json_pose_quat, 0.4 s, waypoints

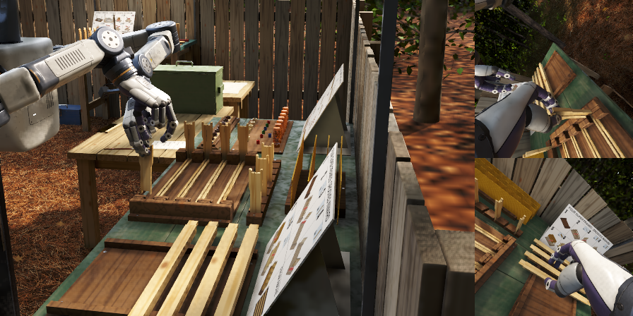R 502 -219 256, 0 0 -100, 100 -5 0, 28, tips 15 25 124, 24 68 126, 6 68 125, -10 40 66, -21 39 59. L 427 -57 170, 34 -1 -94, 4 100 0, 4, tips 15 -36 124, 23 -55 125, 8 -55 126, -9 -40 61, -20 -38 54. Base. Camera 858 -1440 603, -13 94 -30, 99 14 0
{"right": {"position": [0.502, -0.219, 0.256], "rotation": [0.001, 0.723, 0.691, -0.002], "gripper": 0.028, "thumb": [0.015, 0.025, 0.124], "index": [0.024, 0.068, 0.126], "middle": [0.006, 0.068, 0.125], "ring": [-0.010, 0.040, 0.066], "little": [-0.021, 0.039, 0.059]}, "left": {"position": [0.427, -0.057, 0.170], "rotation": [0.175, 0.019, 0.984, -0.003], "gripper": 0.004, "thumb": [0.015, -0.036, 0.124], "index": [0.023, -0.055, 0.125], "middle": [0.008, -0.055, 0.126], "ring": [-0.009, -0.040, 0.061], "little": [-0.020, -0.038, 0.054]}, "base": [0.000, 0.000, 0.000]}

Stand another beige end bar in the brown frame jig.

{"right": {"middle": [0.006, 0.069, 0.125]}, "left": {"position": [0.427, -0.057, 0.167], "rotation": [0.191, 0.023, 0.981, -0.010], "gripper": 0.000, "thumb": [0.017, -0.058, 0.116], "index": [0.021, -0.045, 0.121], "middle": [0.006, -0.044, 0.121], "ring": [-0.010, -0.040, 0.062]}}
